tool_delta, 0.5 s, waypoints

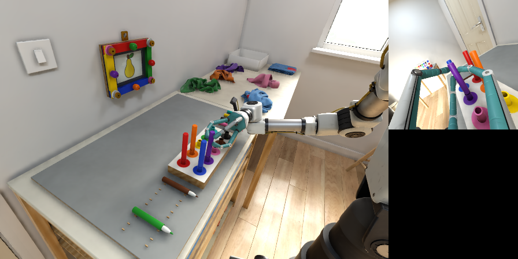R 98 388 534, -64 0 -77, -40 85 34, 21, tips 0 -16 199, 16 10 200, -14 7 199. Base. Camera 529, 5 56 83, 100 -9 0

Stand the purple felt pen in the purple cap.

R498503501499500500484t500503499i493495498m504501499 B500500500
